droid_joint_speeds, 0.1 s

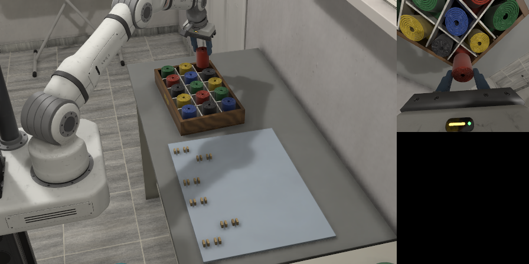R joints -47 64 48 0 54 0, 596 578 914, 17 18 -97, -73 68 0, 49. Torso joints 521. Base. Camera 178 -1071 1804, 19 78 -60, 97 -24 -1

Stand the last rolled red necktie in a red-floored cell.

[0.00, 0.11, -0.02, 0.00, -0.09, 0.00, 0.58, -0.001, 0.000, 0.000, 0.00]
